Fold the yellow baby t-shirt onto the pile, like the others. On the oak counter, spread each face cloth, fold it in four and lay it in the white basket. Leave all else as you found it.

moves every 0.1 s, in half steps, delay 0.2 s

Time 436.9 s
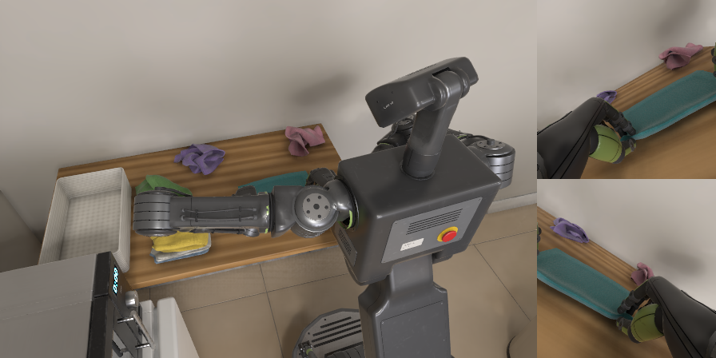C545 R525733471473591531472462588015t516534624i522561627m504566626r487561623l470563612e601687486 L479734456504591541528539412012t515466624i523441627m504438625r486438623l469437612e437651379

R503494495494500499500m500507500l501506498 L503494495494500499500t500506499i499492499r501492499l501494498
R506496494494500499500t500499500 L503494495494500499500
R506496494494500499500 L503496495494500499500r500498500
R504494493494500499500l500501500 L503494495494500499500
R503494495494500499500 L505494496492500498500
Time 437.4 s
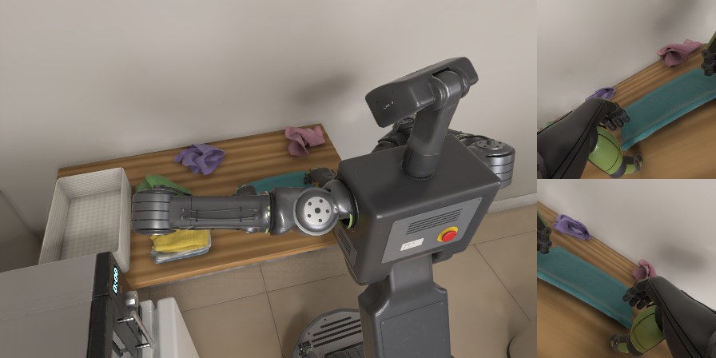C545 R526733469475593525471468590057t515511624i521583626m504582626r488583622l472585609e602687486 L479733455506593536529533410057t515489624i521417625m504418625r488417622l472415609e438649378

R503496495494500499500 L505496496494500499500
R502496497497500498500 L503496495496500500500
hold
L503498499
hold
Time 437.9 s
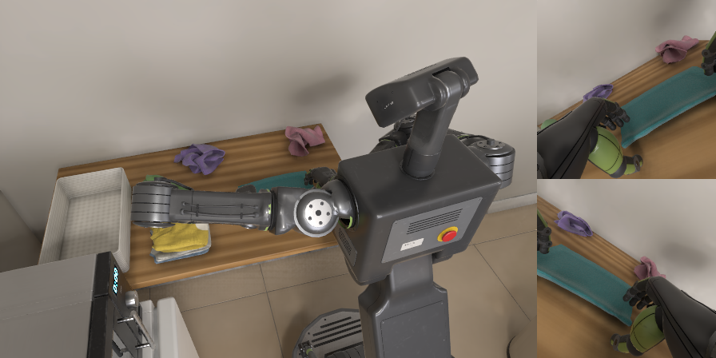C545 R526732468477595521471473592057t515511624i521583626m504583626r488583622l472585609e602687486 L479732453507595530529527408057t515489624i521417626m504417625r487416622l472415609e438645380

hold
R503482502496498500500 L502472504494506499500t500506500i500495500m500494500r500495500l500495500e510450511
R502466504492496498500 L500448507488512497500t500513500i500487500m500487500r500487500l501490498e523402519
R504462505490494496500 L499448509488514497500e531400519
R506466506490494496500 L500464507487516499500l500495498e528424512
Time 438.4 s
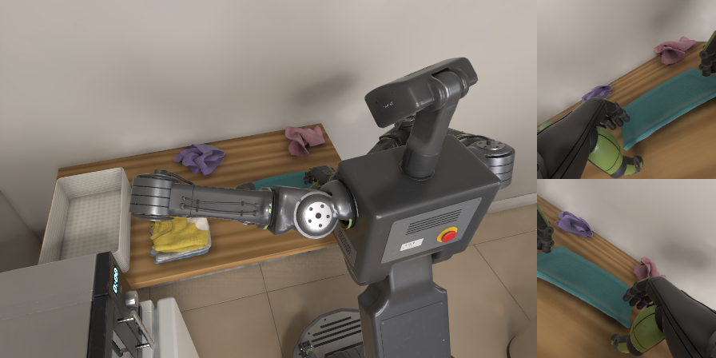C545 R526729469477596519469475592057t515511624i521583626m504583626r488583622l472585609e603686487 L479729454509596527526524407064t515492624i521414626m504414625r487413622l472411609e439640381

R503470507492494498500 L500478507490522501500l499497499e520452505
R503474507492494498500 L500484507495526504500m500499500e513472501
R506480509495494497500 L505490508497528505500e508484502
R512480512499494497500 L507490511498528503500e506488506
R516482517499494497500 L510490513496528502500e504492509
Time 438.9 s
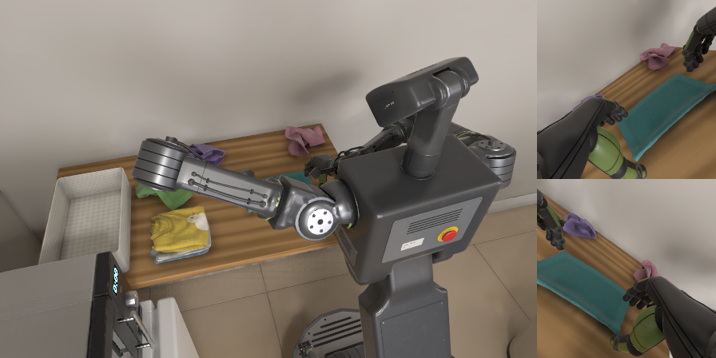C545 R527722470479597509463483592057t515511624i521583626m504583626r488583622l472585609e606681489 L479722456512598516507516401083t515502624i521404626m504404625r487404622l472403606e445622384

R519484519498492496500 L512490515497530505500e503496511
R522486521499492497500 L514492516497530505500
R524486522499492497500 L514492516498528503500
R526488523499492497500 L515492514498528503500
R528488524498492496500 L517494515496528502500
